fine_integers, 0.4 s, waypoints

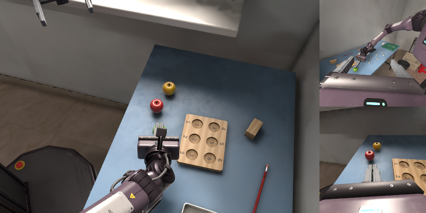R 527 -165 58, 35 84 -42, 92 -38 0, 2. L 370 78 339, 3 -98 -20, -100 -3 -2, 110. Camera 381 -561 786, 20 53 -82, 93 -36 -1
52745,-16452,5842,-18624,-12406,-11896,239,37043,7780,33923,13680,-13584,11459,11000

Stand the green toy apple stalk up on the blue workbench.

52714,-16496,5604,-18751,-12477,-11817,2039,37066,7771,33901,13676,-13586,11466,11000
